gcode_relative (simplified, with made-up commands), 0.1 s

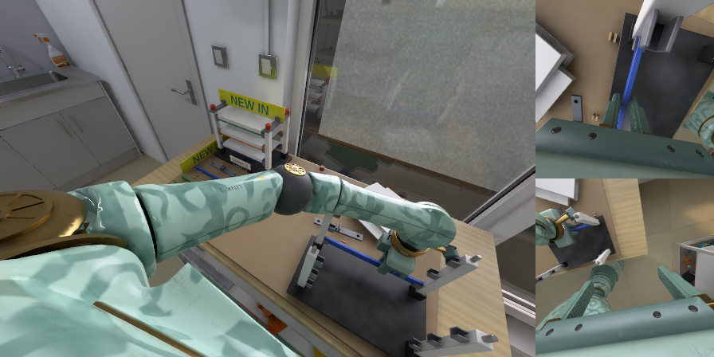R 324 -298 411, 0 0 -100, 0 -100 0, 110. L 453 -94 96, 0 0 -100, -100 -7 0, 18. Base. Head 34 45. Camera 100 46 643, 58 40 -71, 57 -82 0

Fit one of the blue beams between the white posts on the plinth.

T2 G91 G1 X0.0 Y0.0 Z0.0 A0.0 B0.0 C0.0 S27.0
